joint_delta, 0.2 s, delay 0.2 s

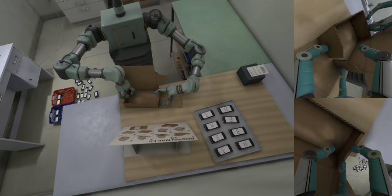R joints 105 25 -103 109 -109 96 -23, 449 -81 947, 0 -1 -100, -25 -97 1, 50, tips 0 -33 146, 28 16 147, -29 17 147. L joints 60 44 -60 82 -84 92 -103, 500 137 905, -19 -83 -53, -12 -52 85, 85, tips 0 51 147, 43 -26 146, -42 -26 146. Torso joints 326. Base. Camera 926 89 1785, -44 -4 -90, 17 98 -13

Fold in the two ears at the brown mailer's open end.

R490503498506491489509504i502502502m497499502 L491477503535492461557501t500500500i502502500m498502500 B500500500
